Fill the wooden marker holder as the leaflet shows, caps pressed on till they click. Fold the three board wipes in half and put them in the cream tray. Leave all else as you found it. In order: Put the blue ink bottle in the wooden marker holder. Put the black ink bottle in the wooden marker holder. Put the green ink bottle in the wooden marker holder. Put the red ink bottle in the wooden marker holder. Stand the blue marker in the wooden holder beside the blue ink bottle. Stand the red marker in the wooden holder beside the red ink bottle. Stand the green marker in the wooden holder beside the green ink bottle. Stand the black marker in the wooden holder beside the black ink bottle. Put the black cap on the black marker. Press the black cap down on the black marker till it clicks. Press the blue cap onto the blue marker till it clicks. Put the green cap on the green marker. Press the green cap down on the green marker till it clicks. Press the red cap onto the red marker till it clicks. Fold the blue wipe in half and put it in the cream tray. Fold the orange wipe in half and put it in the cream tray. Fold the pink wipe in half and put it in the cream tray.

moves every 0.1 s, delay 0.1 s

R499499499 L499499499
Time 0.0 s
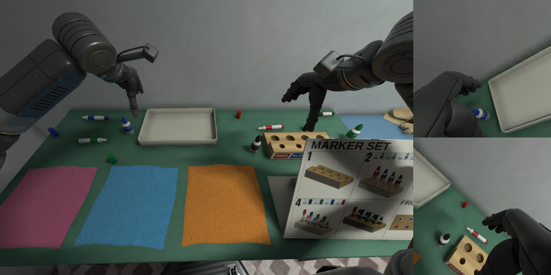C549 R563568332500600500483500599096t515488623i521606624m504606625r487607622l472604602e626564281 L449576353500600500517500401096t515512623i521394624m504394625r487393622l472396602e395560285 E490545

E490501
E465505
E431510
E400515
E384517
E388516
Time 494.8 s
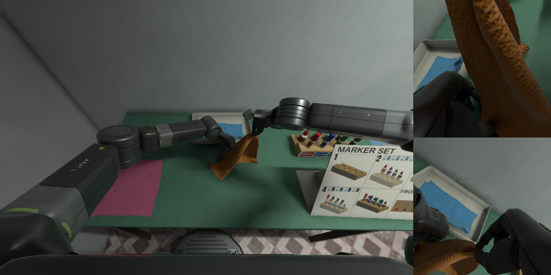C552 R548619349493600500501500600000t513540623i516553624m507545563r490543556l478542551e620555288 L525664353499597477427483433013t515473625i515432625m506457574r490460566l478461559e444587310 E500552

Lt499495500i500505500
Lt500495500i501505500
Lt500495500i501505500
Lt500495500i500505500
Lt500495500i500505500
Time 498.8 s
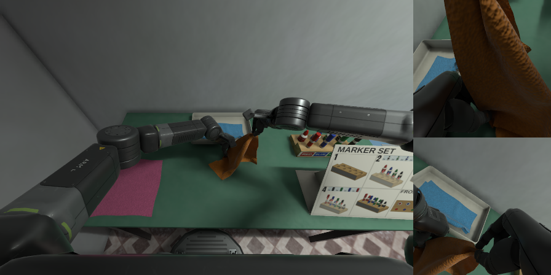C552 R548619349493600500501500600000t513540623i516553624m507545563r490543556l478542551e620555288 L525664353499597477427483433000t517458625i516447626m506455563r490457556l478458551e444587310 E500552

hold
hold
hold
hold
hold
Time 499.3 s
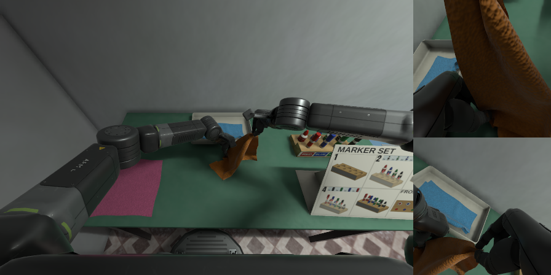C552 R548619349493600500501500600000t513540623i516553624m507545563r490543556l478542551e620555288 L525664353499597477427483433000t517458625i516446626m506455563r490457556l478458551e444587310 E500552

hold
hold
hold
hold
hold
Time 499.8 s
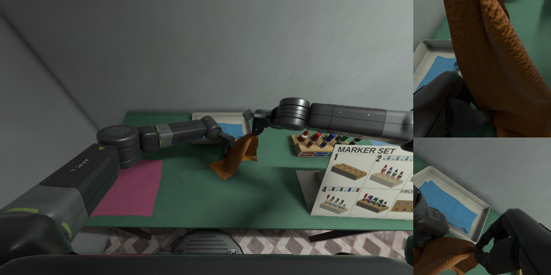C552 R548619349493600500501500600000t513540623i516553624m507545563r490543556l478542551e620555288 L525664353499597477427483433000t517458625i516447626m506455563r490457556l478458551e444587310 E500552

hold
hold
hold
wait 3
L498498499
L497497498500498500500
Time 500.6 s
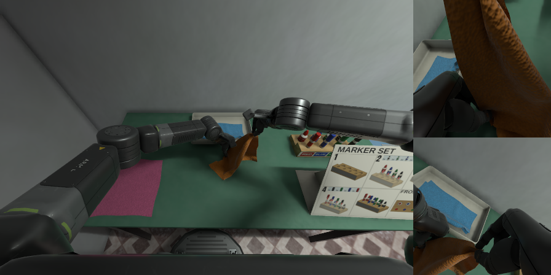C552 R548619349493600500501500600000t513540623i516553624m507545563r490543556l478542551e620555288 L525664353499597477427483433000t517458625i516447626m506455563r490457556l478458551e444587310 E500552

L494494498501496499500
L492493498501495499500
L491491499501494498500
L490491498501493498500
L490490498502493498500
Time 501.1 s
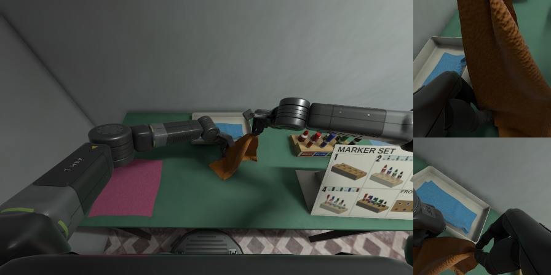C552 R548619349493600500501500600000t513540623i516553624m507545563r490543556l478542551e620555288 L522661353503598478433486427000t517458625i516447626m506455563r490457556l478458551e438586311 E500552

L489490498502493499500e485494501
L490490498501493499500e486493501
L490490499501493499500
L490490498501494499500
L490489498501495499500
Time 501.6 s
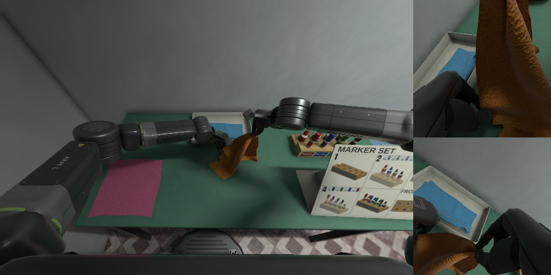C552 R548619349493600500501500600000t513540623i516553624m507545563r490543556l478542551e620555287 L518657353507598481442489419000t517458625i516447626m506455563r490457556l478458551e431583311 E500552

L490489498501495500500
L491490498500494500500
L491490498501494500500
L491490498501495500500
L490489498501495500500
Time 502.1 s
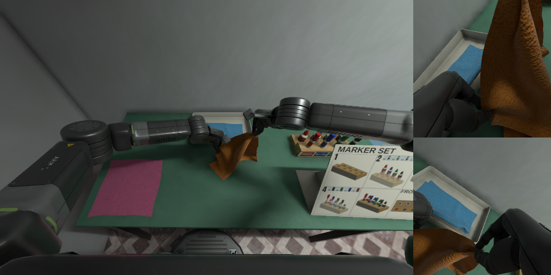C552 R548619349493600500501500600000t513540623i516553624m507545563r490543556l478542551e620555287 L513652352509598484449490414000t518458625i516447626m506455563r490457556l478458551e425582310 E500552

L490490498501495500500
L491491498500495499500
L492492498500496500500
L494493499500497500500
L497495499501498500500
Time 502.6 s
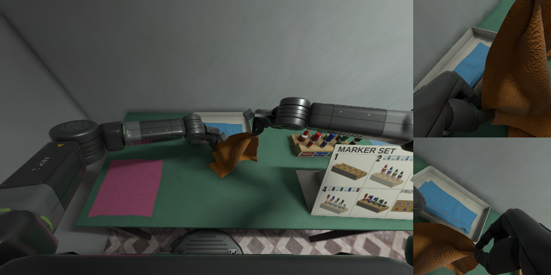C552 R548619349493600500501500600000t513540623i516553624m507545563r490543556l478542551e620555288 L510648352510598485456491411000t518458625i516447626m506455563r490457556l478458551e421581309 E500552

hold
hold
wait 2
L498497499500499500500
L496495499501498500500
L494490499502497499500
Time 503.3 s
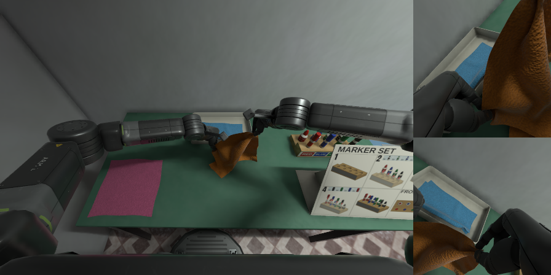C552 R548619349493600500501500600000t513540623i516553624m507545563r490543556l478542551e620555287 L509647352511598486458492410000t518458625i516447626m506455563r490457556l478458551e420581309 E500552

L493487499502496499500
L491484498503495499500e490493499
L490482498503495500500
L489481499504494500500
R499498499 L489480499504494500500
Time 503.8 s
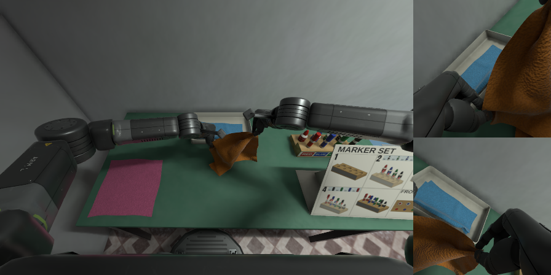C552 R548619349493600500501500600000t513540623i516553624m507545563r490543556l478542551e620555288 L505640352512599492465497406000t518458625i516447626m506455563r490457556l478458551e416578308 E500552

R499496500501500500500 L489481499504494499500
R499493501502499500500 L490480498503494499500
R499492501503499500500 L491481498503495500500
R499491501504499500500e501494499 L492480499504495500500
R499489501504500500500e501494499 L493480499504495500500
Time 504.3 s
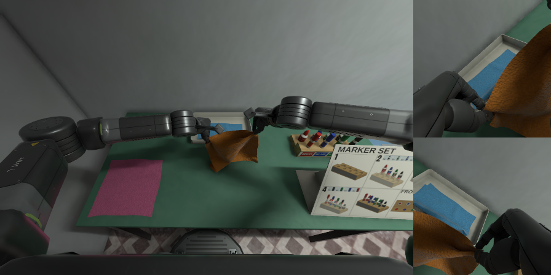C552 R548616350493600503500497600000t513540623i516553624m507545563r490543556l478542551e621554287 L501631352514599499474503403000t518458625i516447626m506455563r490457556l478458551e411576307 E500552

R499488502504500500500 L493479500504496500500
R499487502504500500500 L494479500504496500500
R499487502505499499500 L495480500504496500500
R499485502505499499500 L495479500504497500500e498490502
R499485503505499500500 L495479499505497500500e497489502
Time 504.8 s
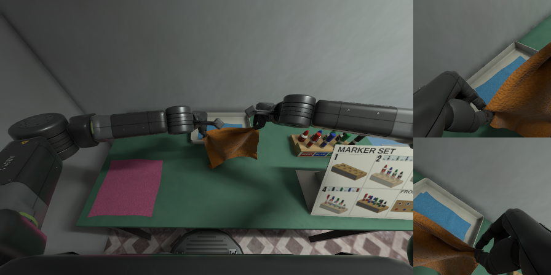C552 R548611352493599510499489599000t513540623i516553624m507545563r490543556l478542551e621552286 L499621353514599507481509402000t518458625i516447626m506455563r490457556l478458551e409572307 E500552

R499485503505499500500 L495479500505497501500
R499484503506499500500 L496479500504497500500
R499484503506499500500 L496478501504497500500
R499485503506499500500 L496480501505497500500
R499485502505499499500 L497479501505497500500
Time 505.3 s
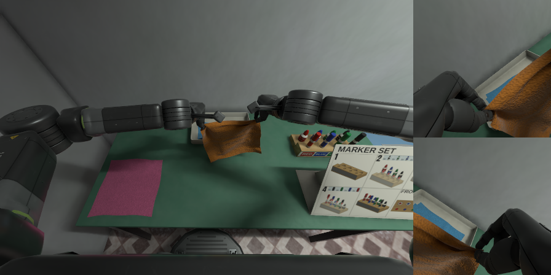C552 R547603354493598519497480598000t513540623i516553624m507545563r490543556l478542551e622551285 L497611354513598515486517402000t518458625i516448626m506455563r490457556l478458551e408568308 E500552

R499485502505500499500 L497479502505497500500
R499486502505500500500 L497479502505498500500
R499488502505499500500 L497480502505499500500
R499488502504499500500 L498479503505499500500e498491501
R499489502504499500500 L498479503505498500500e500489502
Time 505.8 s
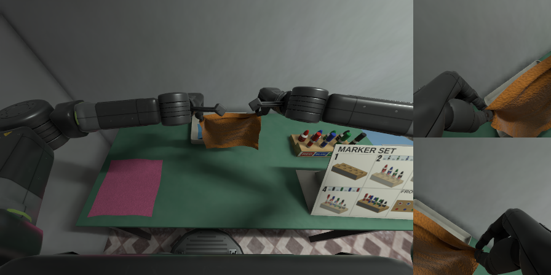C552 R547598356493596527496473596000t513540623i516553624m507545563r490543556l478542551e623550284 L496602355512597523489524404000t518458625i516448626m506455563r490457556l478458551e408565308 E500552

R499491501503500500500 L498481503505498499500
R500493501502500500500 L498484502504499499500
R500494500502500499500 L498488501503500500500
R500496500 L499491500502500500500
hold
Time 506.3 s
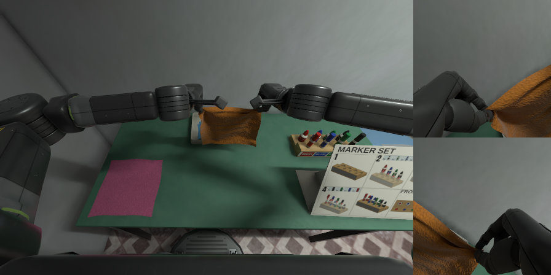C552 R547594357493595531496469595000t513540623i516553624m507545563r490543556l478542551e623550284 L496595357512595530491531405000t518458625i516448626m506455563r490457556l478458551e408562309 E500552

hold
hold
hold
R499498499 L498499499
hold
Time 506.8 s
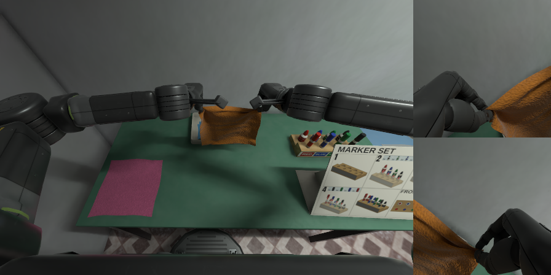C552 R547594357493595531496469595000t513540623i516553624m507545563r490543556l478542551e623550284 L496595357513595530491531405000t518458625i516448626m506455563r490457556l478458551e408562309 E500552

hold
L499499499
hold
hold
hold
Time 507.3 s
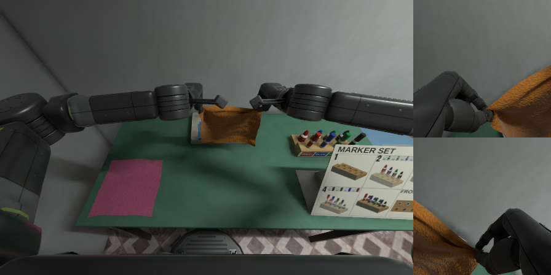C552 R547594357493595531496469595000t513540623i516553624m507545563r490543556l478542551e623550284 L495595357513595530491531405000t518458625i516448626m506455563r490457556l478458551e408562309 E500552

hold
hold
hold
hold
hold
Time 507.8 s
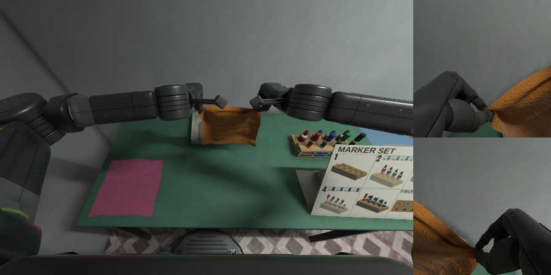C552 R547594357493595531496469595000t513540623i516553624m507545563r490543556l478542551e623550284 L496595357513595530491531405000t518458625i516448626m506455563r490457556l478458551e408562309 E500552

hold
hold
hold
hold
hold
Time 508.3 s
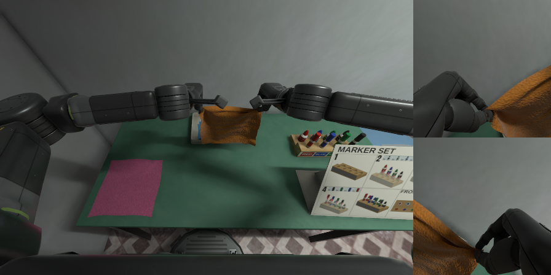C552 R547594357493595531496469595000t513540623i516553624m507545563r490543556l478542551e623550284 L496595357513595530491531405000t518458625i516448626m506455563r490457556l478458551e408562309 E500552

hold
hold
hold
hold
R500499500 L499499500
R500500501 L500498501
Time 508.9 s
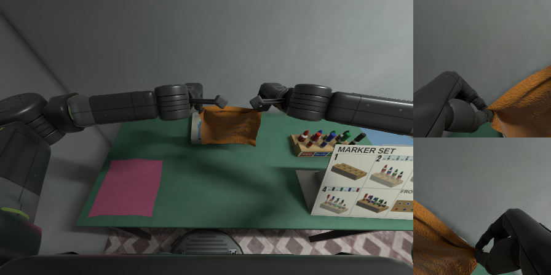C552 R547594357493595531496469595000t513540623i516553624m507545563r490543556l478542551e623550284 L496595357513595530491531405000t518458625i516448626m506455563r490457556l478458551e408562309 E500552

R500501503 L501498503
R501501504 L502497505
R502502507e498497502 L502497507
R503503509 L503497509
R503503511 L504497510
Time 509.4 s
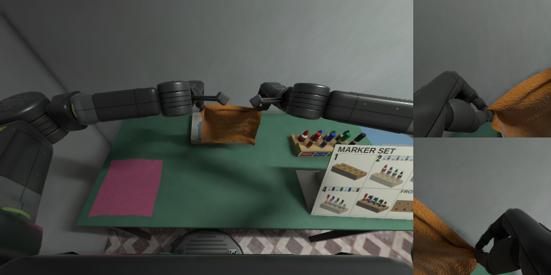C552 R548596360493595531496469595000t513540623i516553624m507545563r490543556l478542551e622549285 L497594361513595530491531405000t518458625i516448626m506455563r490457556l478458551e410561310 E500552

R503503511499500500500 L505497512500500500500
R503503512 L505496512499500500500
R503503512 L505496512
R502504512 L504497512
R502504512500500500500 L503498512e506496503
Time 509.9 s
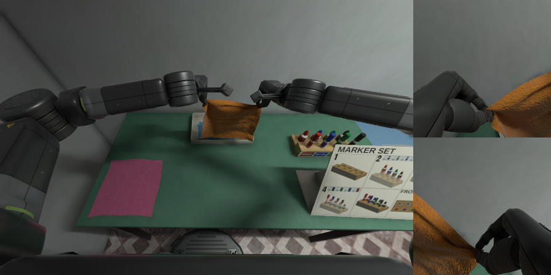C552 R550598366493595530496470595000t513540623i516553624m507545563r490543556l478542551e621550286 L500593366512595529491530405000t518458625i516448626m506455563r490457556l478458551e413561311 E500552

R501504512499500500500 L501500513500500500500
R500504512 L500502512
R500505513 L500504512499500500500
R499505513 L499504512
R499505512500500500500 L499504512
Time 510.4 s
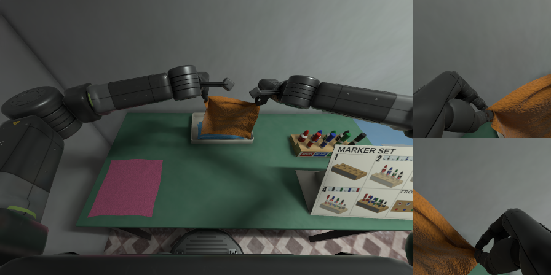C552 R551601373493596528496471596000t513540623i516553624m507545563r490543556l478542551e619551289 L501595373512595527491529405000t518458625i516448626m506455563r490457556l478458551e416560313 E500552

R499505511 L498504512
R499506510 L499505511
R500508509500500500500 L499506509
R499510507 L499509506500500500500
R499511505e494502506 L499511504
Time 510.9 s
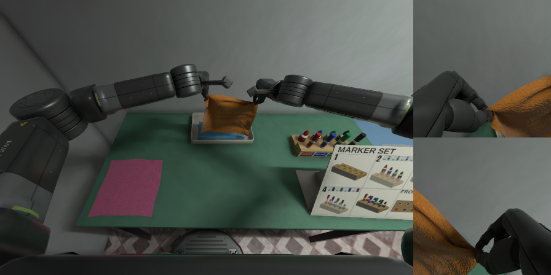C552 R551605378493596528496472596000t513540623i516553624m507545563r490543556l478542551e616553292 L501598379512595527491528405000t518458625i516448626m506455563r490457556l478458551e418562313 E500552

R499512503 L499513503
R500513502 L499513503
R499513502 L498513503
R499512504 L499512503
R499510506 L499511505
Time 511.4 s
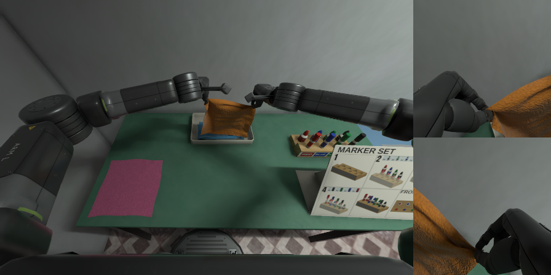C552 R551612380493596528496472596000t513540623i516553624m507545563r490543556l478542551e615556293 L501605381512596527491528405000t518458625i516448626m506455563r490457556l478458551e419566313 E500552

R499510508 L499509508501500499500e503502501
R500508509501500500500 L499508510502500499500
R500507510502500500500 L499507510502500500500
R499506510 L499507510502500500500
R499507511502500500500 L499507510502500500500
